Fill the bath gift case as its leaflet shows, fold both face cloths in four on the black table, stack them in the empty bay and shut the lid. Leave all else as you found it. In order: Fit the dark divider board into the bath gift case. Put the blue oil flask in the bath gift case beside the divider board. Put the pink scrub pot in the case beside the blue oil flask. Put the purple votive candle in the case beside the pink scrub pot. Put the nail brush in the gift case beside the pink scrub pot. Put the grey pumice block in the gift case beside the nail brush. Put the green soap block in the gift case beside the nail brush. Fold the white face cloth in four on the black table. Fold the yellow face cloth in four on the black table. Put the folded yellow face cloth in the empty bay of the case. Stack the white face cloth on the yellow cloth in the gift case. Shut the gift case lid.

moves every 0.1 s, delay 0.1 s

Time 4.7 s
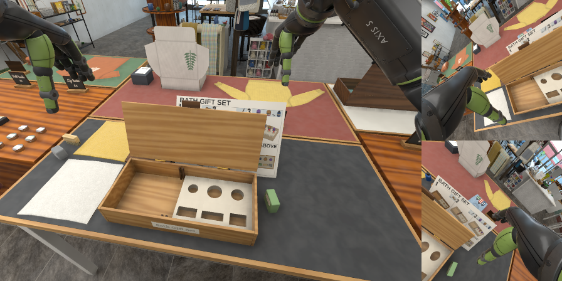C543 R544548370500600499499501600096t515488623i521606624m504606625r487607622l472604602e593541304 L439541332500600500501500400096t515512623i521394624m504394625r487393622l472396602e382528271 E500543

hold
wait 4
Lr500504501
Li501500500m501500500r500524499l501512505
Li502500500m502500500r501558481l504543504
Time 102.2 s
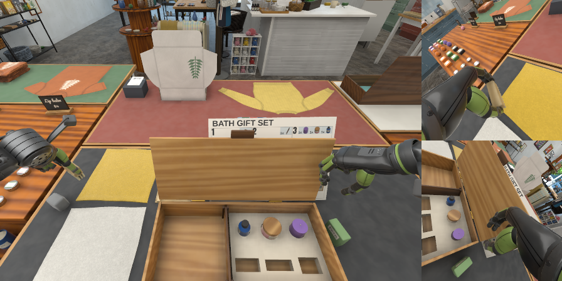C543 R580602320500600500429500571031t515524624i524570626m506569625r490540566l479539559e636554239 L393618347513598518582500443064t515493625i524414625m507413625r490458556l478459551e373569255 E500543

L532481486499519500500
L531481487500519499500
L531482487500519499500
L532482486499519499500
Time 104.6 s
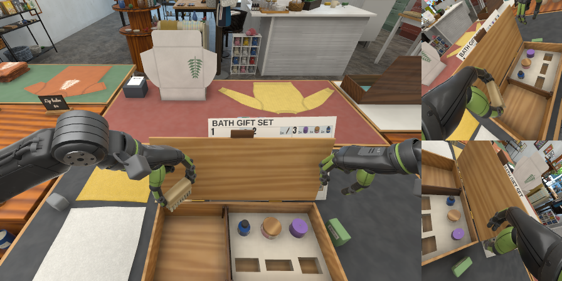C543 R580602320500600500429499571031t515524624i524570626m506569625r490540566l479539559e636554239 L488597310514597482432496427064t515493625i524414625m507413625r490458556l478459551e394576288 E500543

L547518483501518499500
L548518483501519499500
L547518483500519499500
L547518482500518499500
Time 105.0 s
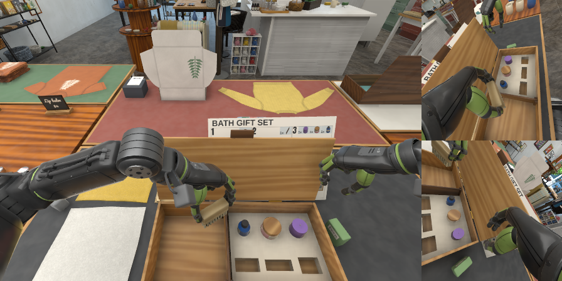C543 R579602320500600500429500571031t515524624i524570626m506569625r490540566l479539559e636554239 L509605303509597479414497449064t515493625i524414626m506413625r490457556l478458551e411584299 E500543

L547518482501518499500
L547518482501518498500
L547517483501518498500
L546517483501518499500
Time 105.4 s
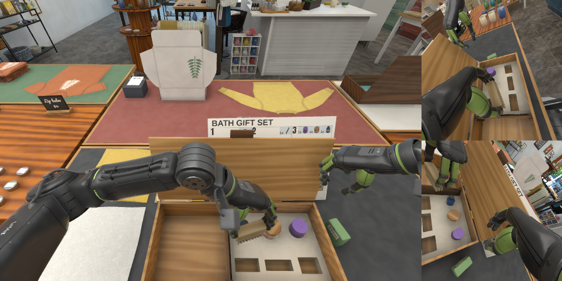C543 R579602320499600500429500571031t515524624i524570626m506569625r490540566l479539559e636554239 L529614296504597478403498475064t515493625i524414626m506413625r490457556l478458551e431589304 E500543

L544519483501518499500
L540522485500516499500
L530525489500512499500
L515527494
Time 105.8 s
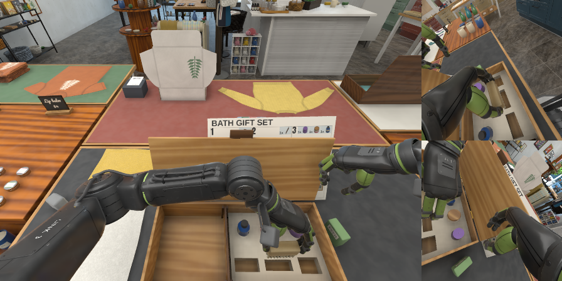C543 R579602320499600500429499571031t515524624i524570626m506569625r490540566l479539559e635554239 L547624290499597477400499499064t515493625i524414626m506413625r490457556l478458551e449592304 E500543

L503525498500501499500
L498518499
L499510499501500499500
hold
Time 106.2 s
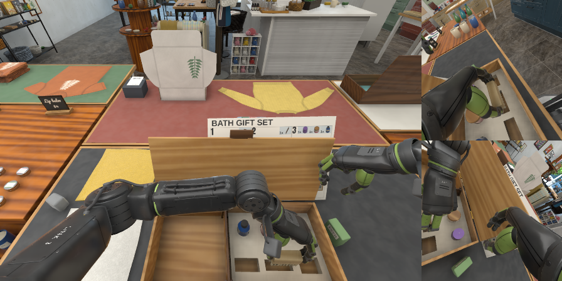C543 R579602320500600500429499571031t515524624i524570626m506569625r490540566l479539559e636554239 L548632289500597478400500500064t515493625i524414626m506413625r490457556l478458551e449596301 E500543

hold
hold
hold
hold
L498499500
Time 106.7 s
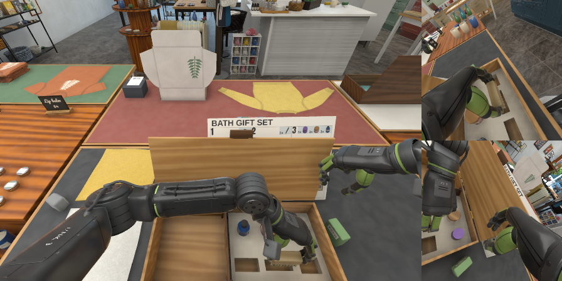C543 R579602320499600500429499571031t515524624i524570626m506569625r490540566l479539559e636554239 L548632289500598478400500500064t515493625i524414626m506413625r490457556l478458551e449597301 E500543

L497499500
hold
hold
Lt502474497
hold
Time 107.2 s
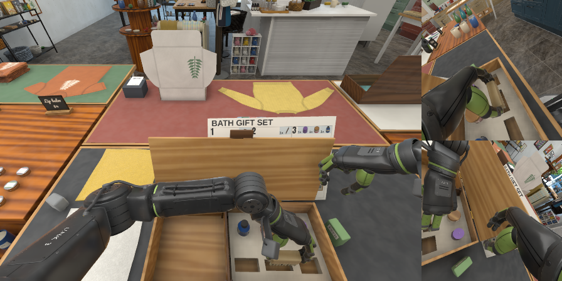C543 R579602320499600500429499571031t515524624i524570626m506569625r490540566l479539559e636554239 L548632290500598478400500500064t515493625i524414626m506413625r490457556l478458551e449597301 E500543

hold
L499500499
L499502499
L499506499
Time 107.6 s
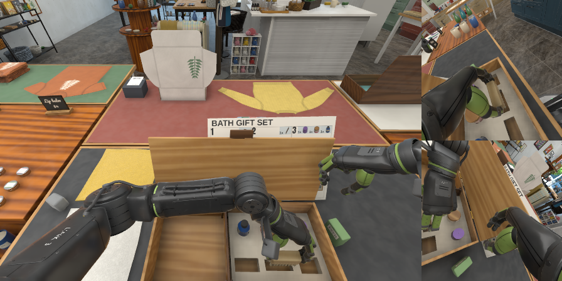C543 R579602320499600500429499571031t515524624i524570626m506569625r490540566l479539559e636554239 L548633290500598478400500500064t515493625i524413626m506413625r490457556l478458551e449597301 E500543

L499509499500499500500
L500510500
L499510500
L499507499
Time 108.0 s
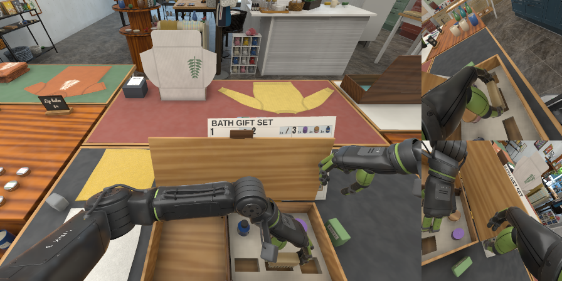C543 R579602320499600500429499571031t515524624i524570626m506569625r490540566l479539559e636554239 L548638290500597478400500499064t515493625i524413626m506413625r490457556l478458551e449599300 E500543

L499504499
hold
L499500499
Li498513500
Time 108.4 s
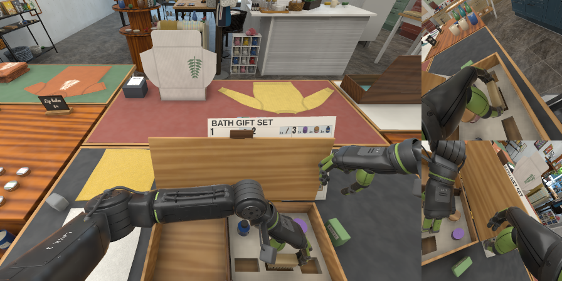C543 R579602320499600500429499571031t515524624i524570626m506569625r490540566l479539559e636554239 L548639290500598478400500499064t515493625i524413626m506413625r490457556l478458551e448600299 E500543

hold
hold
L499499499
L499500499500501501500
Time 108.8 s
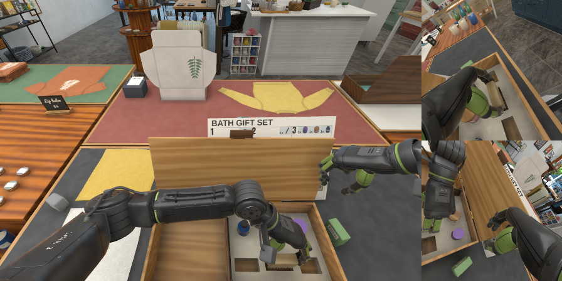C543 R579602320499600500429499571031t515524624i524570626m506569625r490540566l479539559e636554239 L548639290500598478400500499064t515493625i523414626m506414625r490457556l478458551e448600299 E500543

L499502499
L499503499500500500500
L499504499
L499504499
